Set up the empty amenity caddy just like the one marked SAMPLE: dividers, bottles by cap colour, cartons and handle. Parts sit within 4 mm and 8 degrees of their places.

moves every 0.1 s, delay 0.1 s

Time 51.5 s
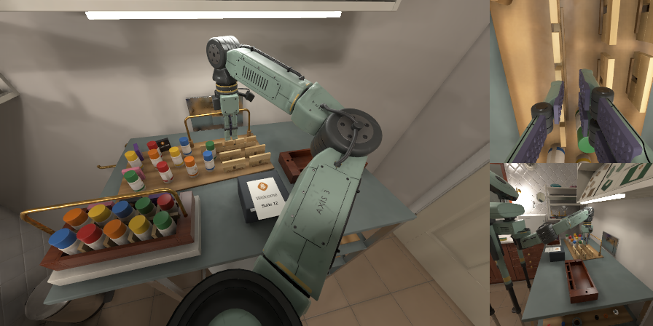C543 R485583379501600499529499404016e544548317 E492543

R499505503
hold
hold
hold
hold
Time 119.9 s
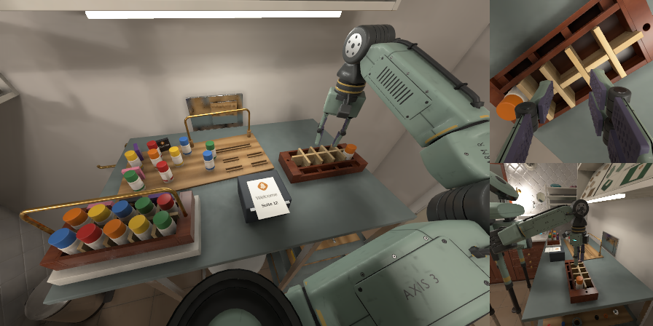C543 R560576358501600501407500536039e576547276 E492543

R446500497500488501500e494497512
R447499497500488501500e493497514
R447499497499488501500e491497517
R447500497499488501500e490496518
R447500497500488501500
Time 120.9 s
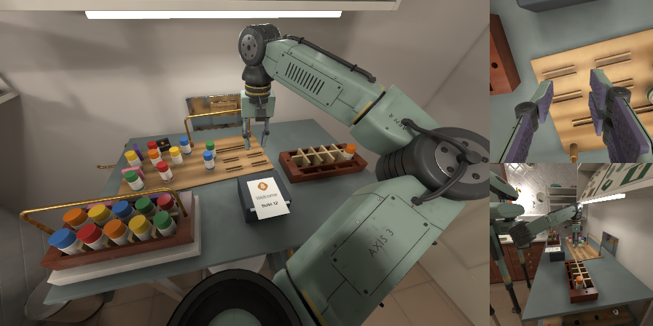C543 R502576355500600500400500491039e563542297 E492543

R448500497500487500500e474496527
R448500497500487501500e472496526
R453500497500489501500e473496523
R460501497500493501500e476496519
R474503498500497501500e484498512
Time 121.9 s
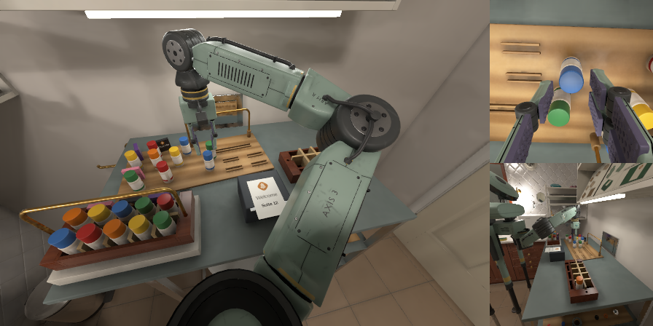C543 R469577353500600500406500467039e546540311 E492543

R501504500
R501509500
R500514500
R500517499500500499485
R500515500
R500511500
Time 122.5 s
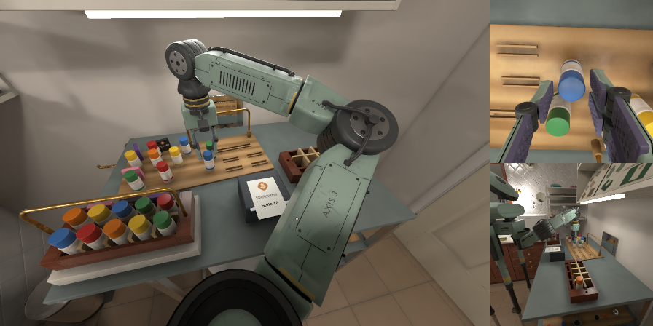C543 R469584352500600500405501467037e548543312 E492543

R500506500
hold
hold
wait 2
R500497500
R502491500e500494497
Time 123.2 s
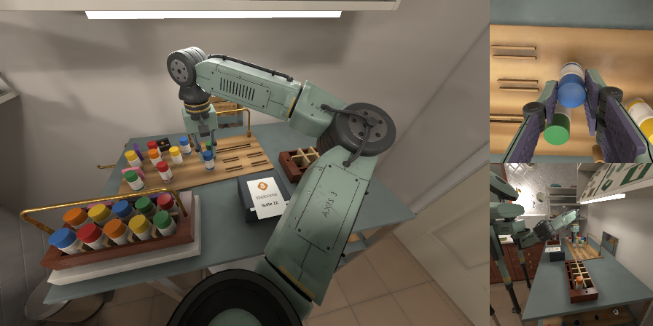C543 R469585353500600500405500467028e548543313 E492543

R508486501e503493494
R518486503e509496491
R531489505e517502487
R544492507e523505482
R551492508e526507479
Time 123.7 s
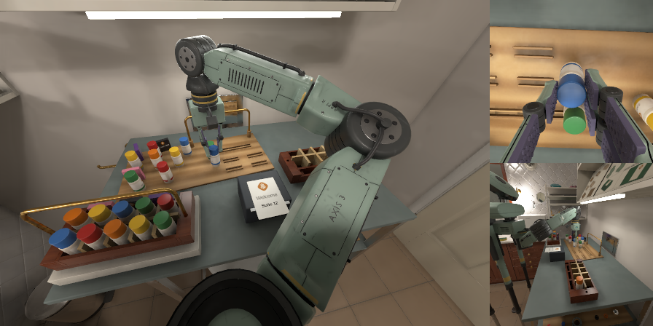C543 R479579354500600500406500467028e554543306 E492543

R554491508499500500500e524506478
R555491509e522505478
R555492509e519505480
R553492508e516505482
R555491508e514502481
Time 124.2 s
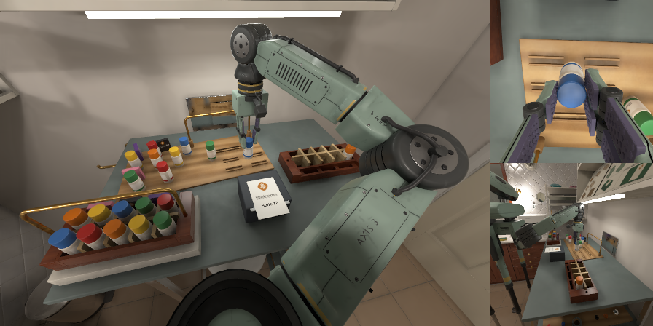C543 R509575359499600499406499467028e566546295 E492543

R555491509e511492476
R555492509e508490479
R554493509e507496485
R554494509e506501490
R555496509e505503493
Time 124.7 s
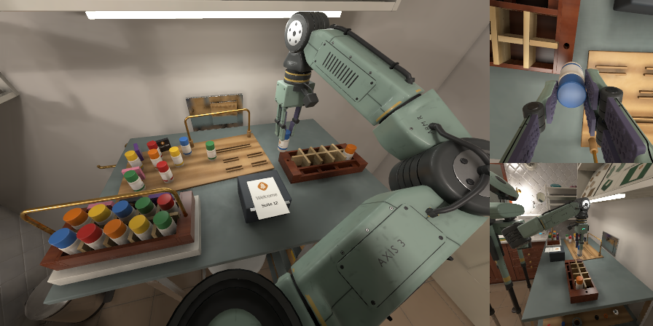C543 R538570363499600499406499467028e570544286 E492543

R556497509e503503496
R556498509e501501498
R554498509
R554498509
R552499509
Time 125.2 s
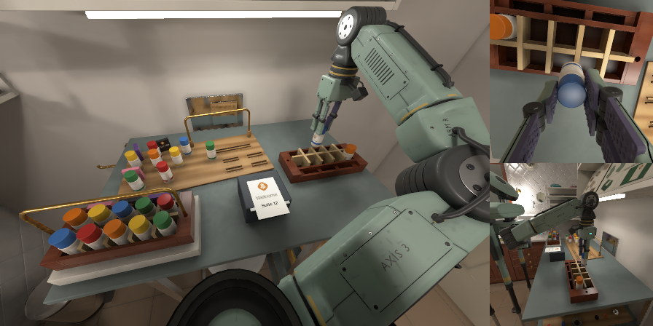C543 R568569368499600499406499467028e571546287 E492543

R546501508e494499509
R536503507e493497508
R522505505e496500505
R510508503
hold
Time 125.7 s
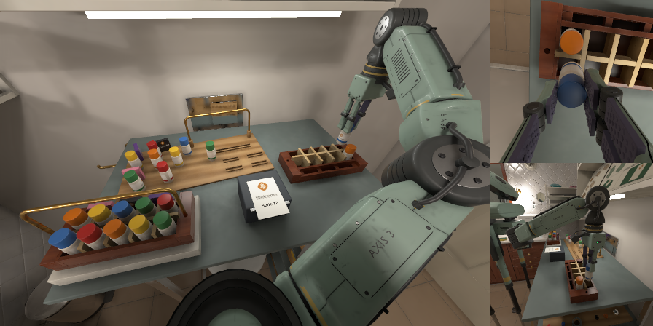C543 R587570371499600499406499467028e569546291 E492543

R500502501
hold
hold
hold
R499502500
R499504500
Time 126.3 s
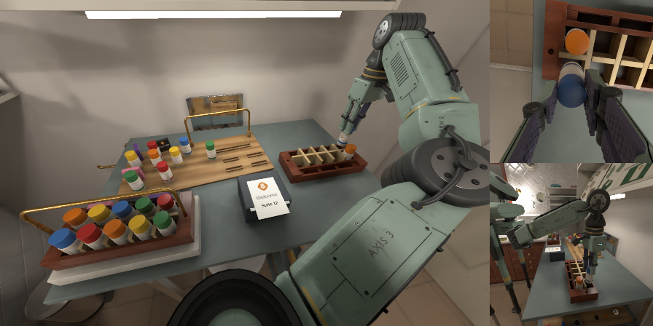C543 R588572371500600500406500467028e569547291 E492543

R500508500501500500500
R500512500
R500516500
R500518500
R500517500
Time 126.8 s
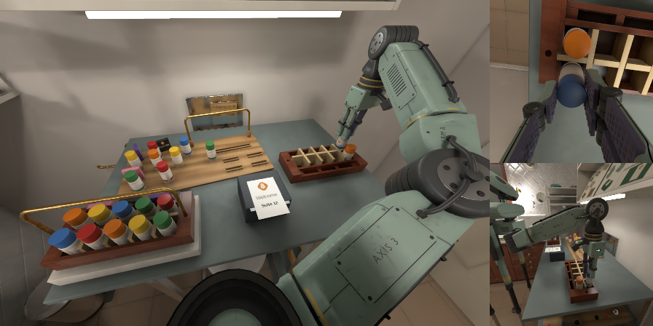C543 R587579371500600500406500467028e572551288 E492543

R500516500
R501511500
R501508500
hold
R499501500
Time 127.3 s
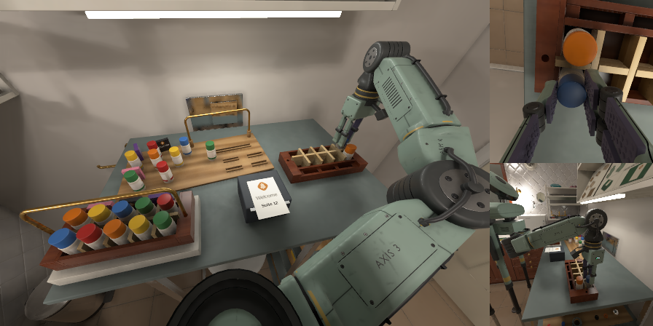C543 R588584371500600500406500467028e574554287 E492543

hold
hold
R500500500499500500510
R500500500499500500505
hold
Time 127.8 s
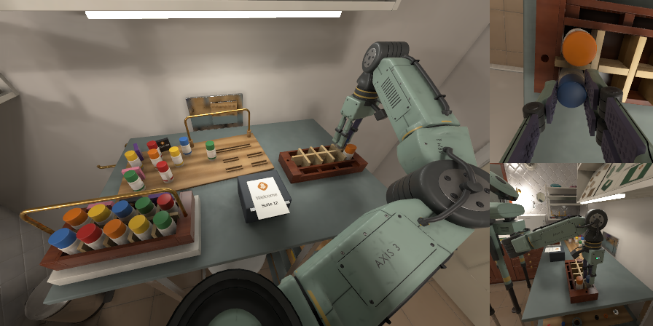C543 R588584371500600500406500467032e574554287 E492543

hold
hold
hold
R500495500
R499488500
R498482500e494488501
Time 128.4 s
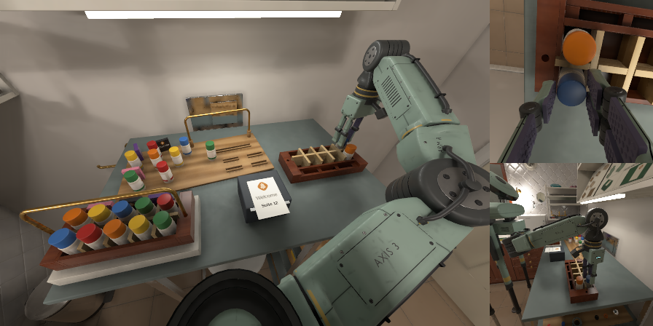C543 R587582371500600500406500467033e573553288 E492543

R495481499
R486486498501499500500
R473493497
R461498496501498501500
R452500496501497502506e504501492
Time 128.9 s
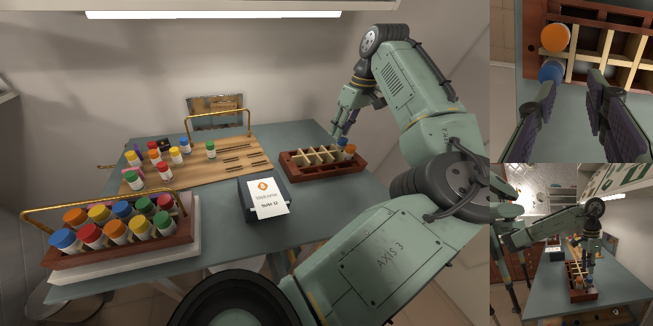C543 R577576370500600501406501465033e573550286 E492543

R447500496502495503500e503499494
R445500495502495503500e502500497
R446500495502495503500e501502499
R445499495502495503500e500503501
R445499495503495503500e498501505
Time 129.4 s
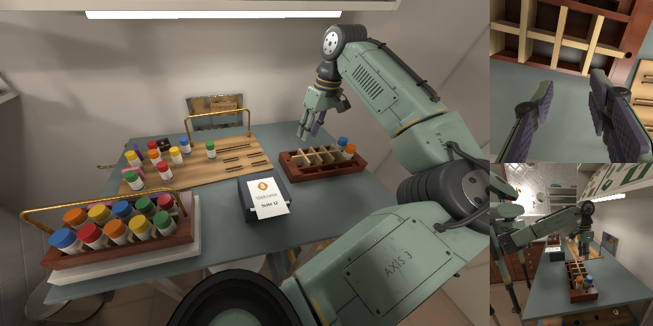C543 R548576367496600505410499457039e574550284 E492543

R444499495503495502500e496499508
R447499495502496502500e494498510
R446499495502496503500e492497513
R445499495502496503500e490497515
R446499495502496502500e489496516
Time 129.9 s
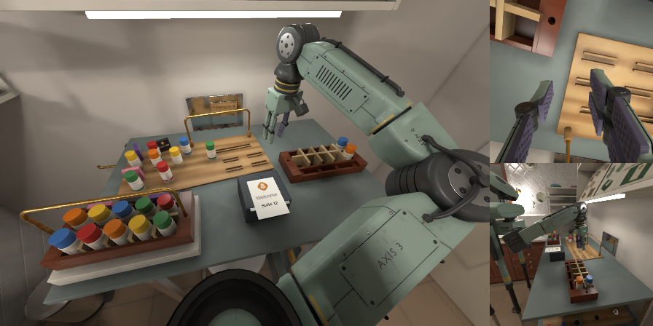C543 R518575364492599509413498450039e570549290 E492543

R446500495502496502500e487496518
R446500496502496502500e485495519
R446500495503495502500e483494519
R446500495503495502500e482493519
R447500495503496502500e480493520
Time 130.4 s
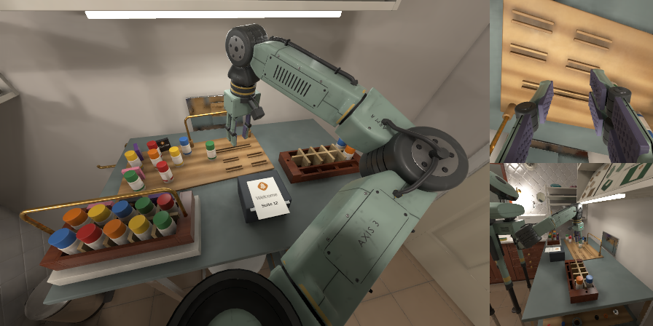C543 R489575362489599513418499443039e562545300 E492543

R446500495503496502500e477493521
R445500495503495502500
R446500495503495502500e472507529
R447499495503495502500
R447499496503495502500
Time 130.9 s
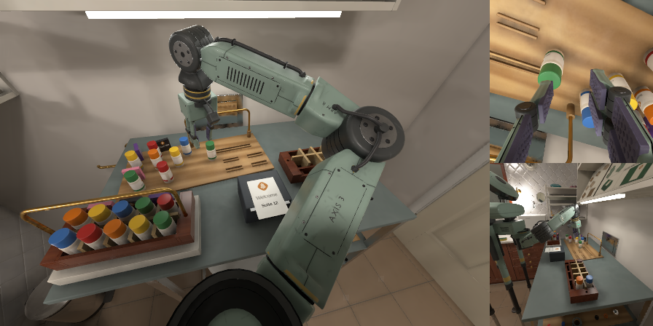C543 R459575359485597517423500436039e547545314 E492543

R452499496503496502500
R459501496
R471503497e479507515
R485505499e488512512
R494504499
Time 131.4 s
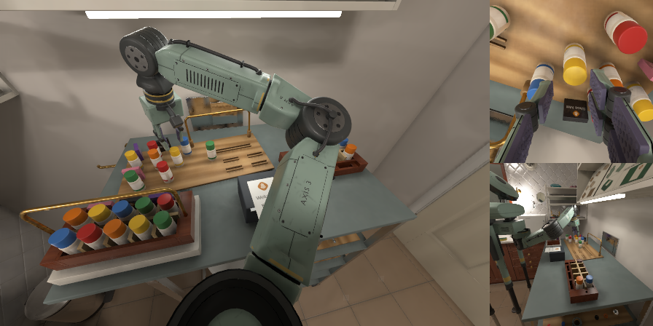C543 R441576357483597519425500434039e533546322 E492543

hold
hold
R500500500
R500501500
R500503500
R501505500500499500500
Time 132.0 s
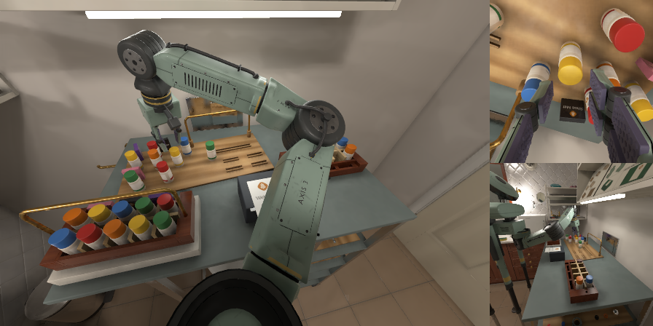C543 R440577357483597519425500434039e533547323 E492543

R501510500
R501514500
R501515501
R500514500500500500485
R500511500
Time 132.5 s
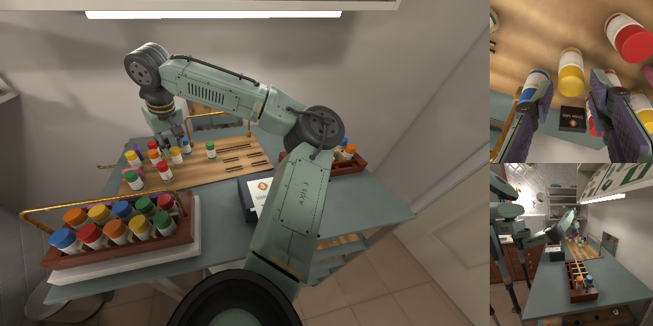C543 R441583357483597519426500433039e535551324 E492543

R500508500
hold
hold
hold
R500497500
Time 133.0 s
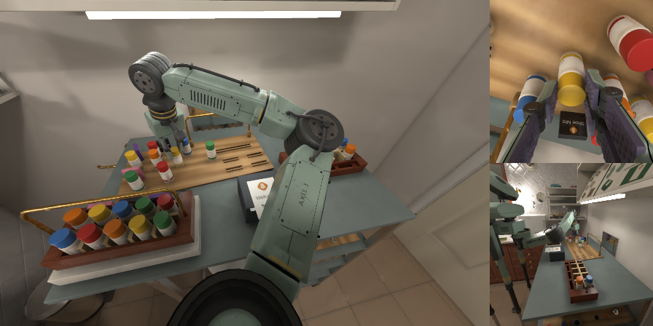C543 R441585357482596519426500433028e535551324 E492543

R501492500
R507488499
R516487497e513494491
R529489496500499500500e524498486
R541492495500498500500e533505482
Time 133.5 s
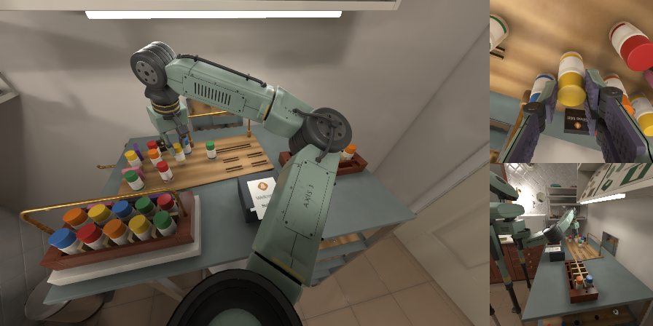C543 R448580356483597519426500432028e541550320 E492543

R549494496500496500500e538511479
R553494496499495499500e538512476
R554493497499495499500e535513475
R555493498499495499500e533511473
R555493500500495499500e532500466
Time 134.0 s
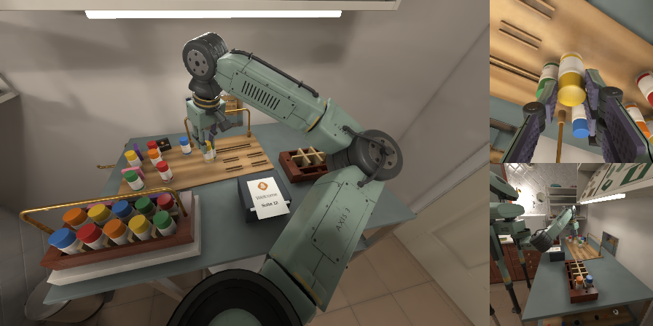C543 R475576354481597518432500427028e560556307 E492543

R554493500500495500500e529499465
R554492500500495500500e526498464
R554493502499496500500e521496466
R554493502499496499500e518498469
R553494502500496499500e515496469
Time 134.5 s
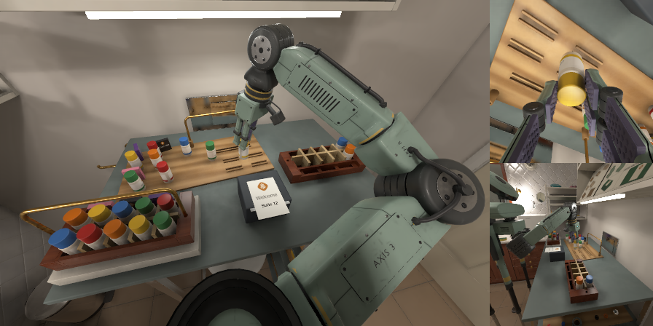C543 R505572355479597515439499421028e574555289 E492543

R554494502500496499500e513494469
R553494502500496500500e509490471
R553495503500495500500e508494475
R555496503500495499500e506498481
R554498503500496499500e504495482
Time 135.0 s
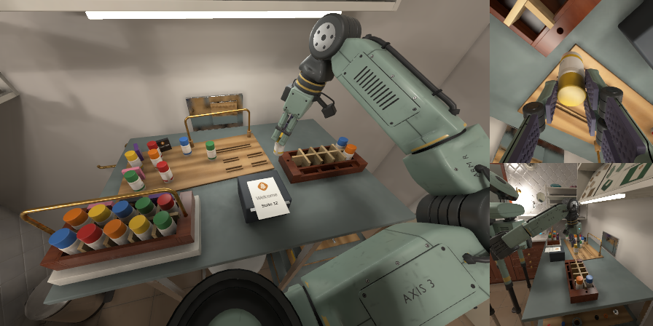C543 R534569356478597513446499416028e579553274 E492543

R554498503501496499500e503495485
R554498502501495499500e503501492
R555499502500494500500e500496494
R553500503500495500500e498490496
R551499502500496499500e498495501
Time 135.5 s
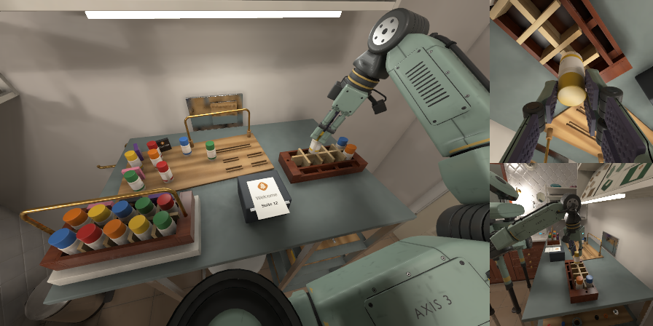C543 R563569357476596512454499411028e580550269 E492543

R544500502500497499500e498499505
R534503502e498501505
R521506502e500503503
R510508501e501503500
R502506501
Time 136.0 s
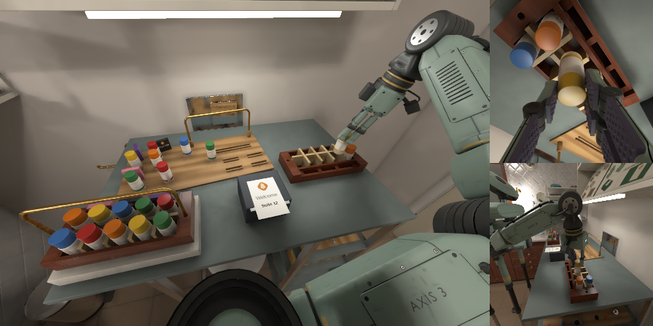C543 R579571358476596511457500410028e579551271 E492543

hold
hold
hold
R500501500501500501500
R501504500
R501508500501500501500
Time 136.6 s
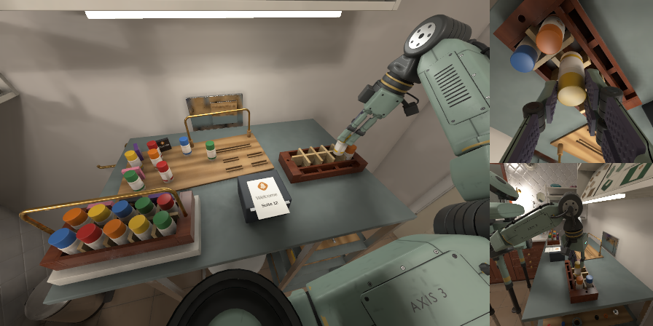C543 R580572358476596512457500410028e580552270 E492543

R500513500
R500516500
R500518500
R500518500
R500515500
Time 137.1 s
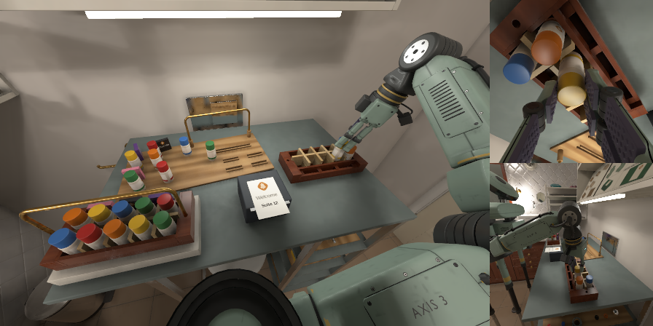C543 R580579358475596512457500410028e582557268 E492543

R500511500
R500508500e501501498
hold
hold
R500501500500500500510
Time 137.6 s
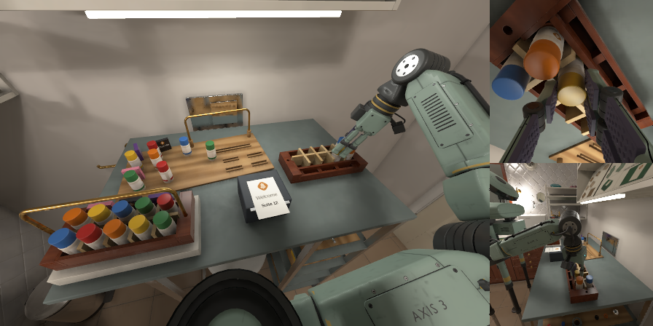C543 R580584358475596512457500410028e583559267 E492543

R500501500500500500505
hold
hold
hold
hold
R500494500
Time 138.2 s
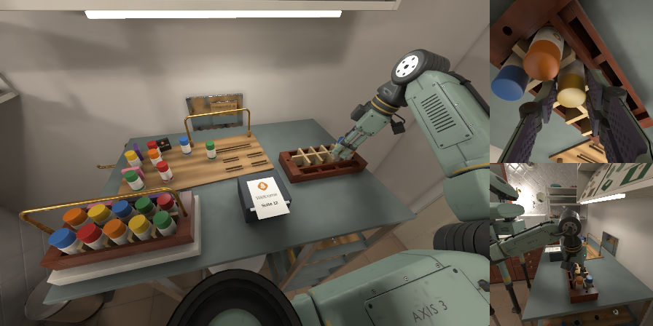C543 R580584358475596512457500410033e583559267 E492543

R500488500
R499482500
R496481499
R486486498
R474493497499500500500e499494496
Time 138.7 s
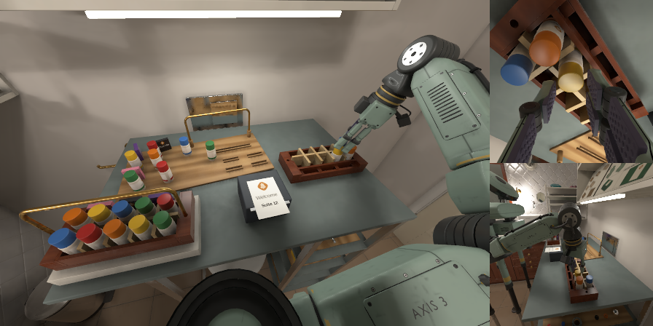C543 R578576358475596512457500410033e581555269 E492543

R462498495499502499500e500493493
R453500494498503498506e500494493
R449501493497504498500e499493496
R447500493497505498500e497490500
R447500493498505498500e495488502
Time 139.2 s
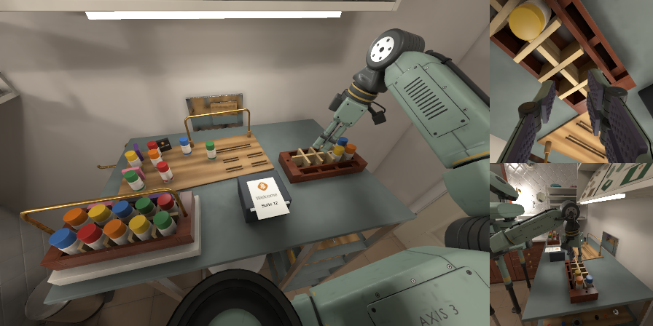C543 R555576355479597510452499412039e581551266 E492543

R447500493498505498500e493486506
R447499493497504498500e492486509
R446499493497504498500e490484512
R447499494498504499500
R447500494498504499500e491496523
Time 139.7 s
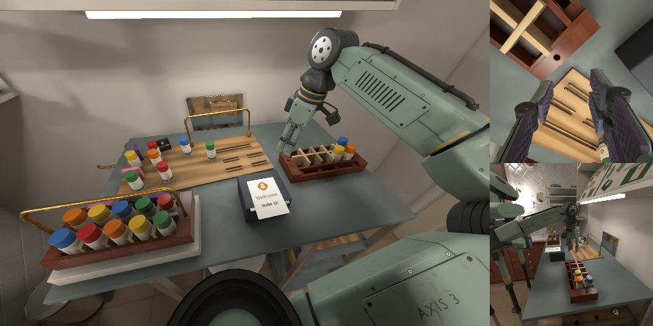C543 R527576351485599508444498417039e576543271 E492543

R446500493498504498500e489496527
R447500493498504498500e486497530
R447500493498504498500e484498533
R447500493498504498500e480494533
R447500494498504498500e477496536
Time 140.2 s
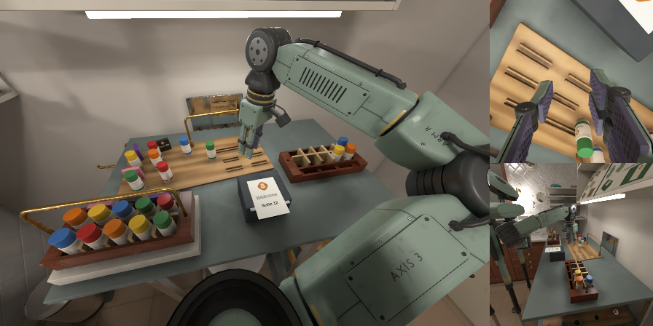C543 R498576347490599505438498421039e568541288 E492543

R447501493498504498500e473497537
R449501494499504498500e471501538
R449500493499505498500e467499536
R448500493498505498500e462501537
R447501493498505498500e458496533
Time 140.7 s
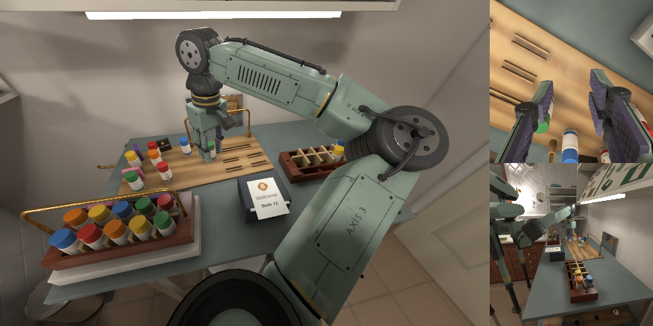C543 R470576343495600503432499427039e550540308 E492543

R447501493498505497500e454497532
R449499494499504497500e453500529
R453500494499503498500
R460502495500502499500
R473503496
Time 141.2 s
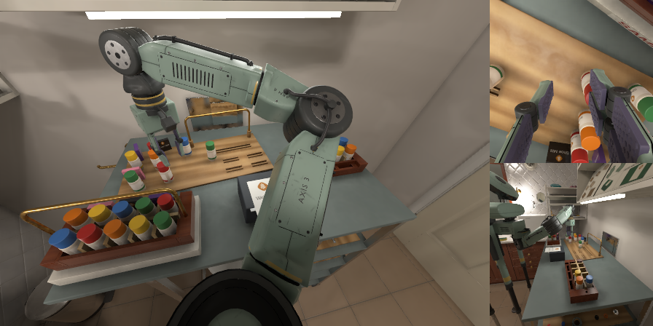C543 R443576340501600500426500433039e526538322 E492543

R486504498500501501500
R495504500
hold
hold
hold
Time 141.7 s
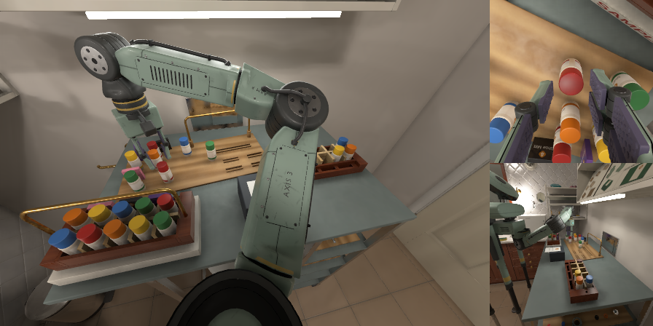C543 R437578339500600500425500433039e523538323 E492543

R500504500
R500508501
R500514501
R500517500500500500484e503505501
R500515500e504503500
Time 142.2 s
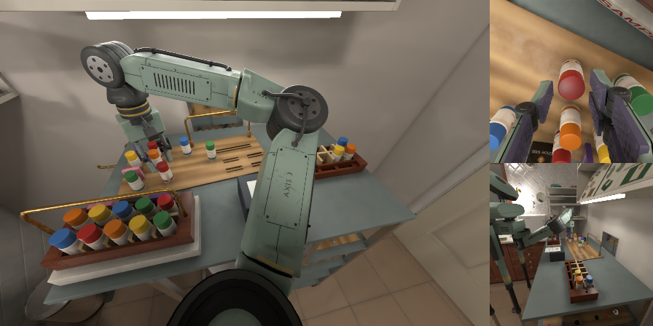C543 R437583339500600500425500433038e524540324 E492543

R500510500
R500505500
R500504500
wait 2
R500498500
R501492500
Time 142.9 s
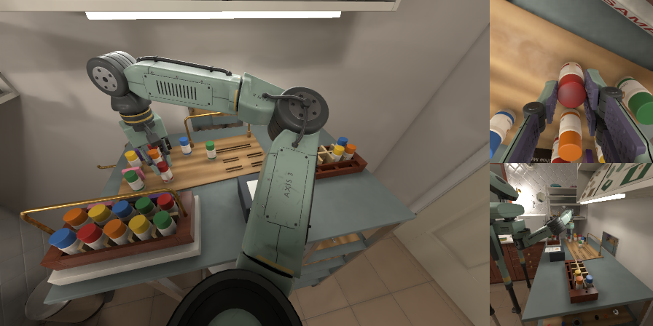C543 R437585340500600500425500433028e524541324 E492543

R508488501
R517487503
R531490507500504500500e525498489
R542493509500508500500e534499484
R550494510500513500500e539501480
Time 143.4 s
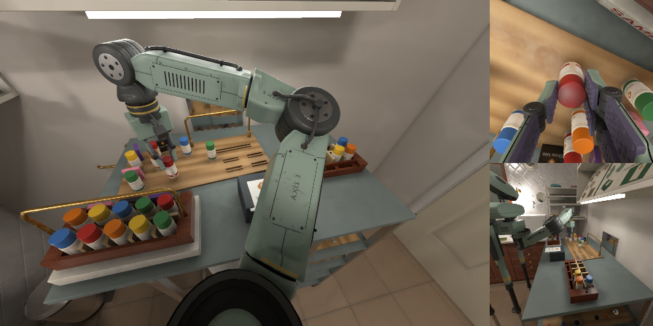C543 R447580341500600501423500436028e534540319 E492543

R553494511500516500500e539501477
R553494512499517499500e536501475
R555493512499518499500e534501474
R555493512500517499500e532502473
R553493511500515500500e528502474
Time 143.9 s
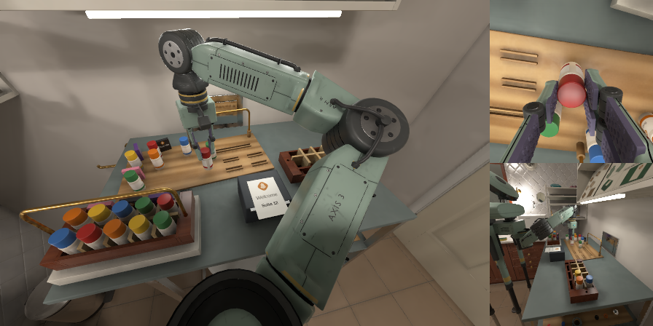C543 R476576348499600500407500463028e554541305 E492543

R553494511500515500500e525503475
R554493512500515499500e522502476
R554494512500515499500e519502477
R553494511500514499500e516502478
R553494511500514499500e514501479
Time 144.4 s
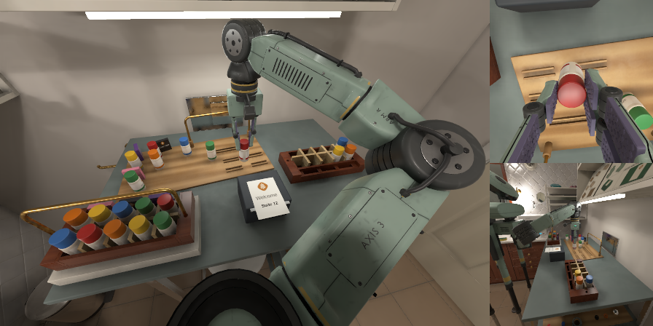C543 R505573354499600500401499490028e566543292 E492543

R553494511500514499500e512501482
R554495512500515500500e510501484
R554496512500515500500e508501486
R553496512500515499500e505500490
R555496512500517499500e504499491
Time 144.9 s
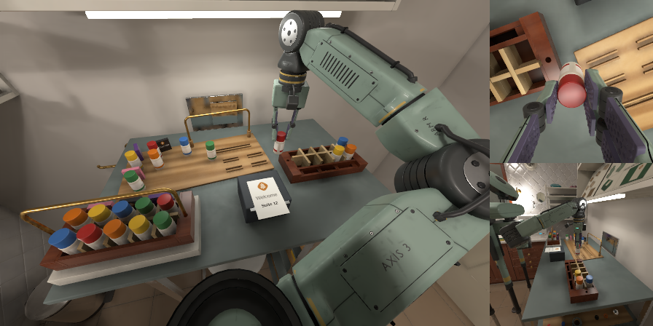C543 R534570360499600500401499517028e571543284 E492543

R553497511501517499500e503499494
R554497511501518499500e501499497
R553498512500517499500e498498501
R551499512500515499500
R543500510501510499500
